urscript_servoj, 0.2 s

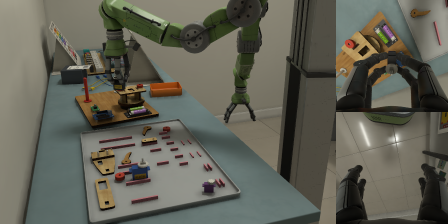R joints 92 -15 28 43 162 66 62, 70 -458 601, 0 0 -100, 99 13 0, 126, tips 18 -74 147, 18 74 147, -18 74 147, -18 -74 147. L joints -13 28 20 66 118 150 29, 589 74 976, 0 -1 -100, 22 98 -1, 15, tips 18 15 146, 18 -16 146, -18 -16 146, -18 15 147. Torso joints 785. Base. Camera 314 1284 1314, 8 -93 -36, -100 -7 -3
servoj([1.6126, -0.2654, 0.4865, 0.7570, 2.8303, 1.1485, 1.0831]) # right
rq_move(0) # right
set_thumb([0.018, -0.074, 0.147]) # right
set_index([0.018, 0.074, 0.147]) # right
set_middle([-0.018, 0.074, 0.147]) # right
set_ring([-0.018, -0.074, 0.147]) # right
servoj([-0.2325, 0.4850, 0.3552, 1.1486, 2.0658, 2.6252, 0.5030]) # left
rq_move(225) # left
set_thumb([0.018, 0.015, 0.146]) # left
set_index([0.018, -0.016, 0.146]) # left
set_middle([-0.018, -0.016, 0.146]) # left
set_ring([-0.018, 0.015, 0.147]) # left
set_torso([0.785])
set_base([0.000, 0.000, 0.0000])

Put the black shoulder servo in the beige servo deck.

servoj([-0.2948, 0.4701, 0.3974, 1.1119, 2.0783, 2.6097, 0.2726]) # left
rq_move(254) # left
set_thumb([0.018, 0.005, 0.142]) # left
set_index([0.018, -0.001, 0.140]) # left
set_middle([-0.018, 0.002, 0.139]) # left
set_ring([-0.018, -0.003, 0.139]) # left
set_base([0.000, 0.000, -0.0001])
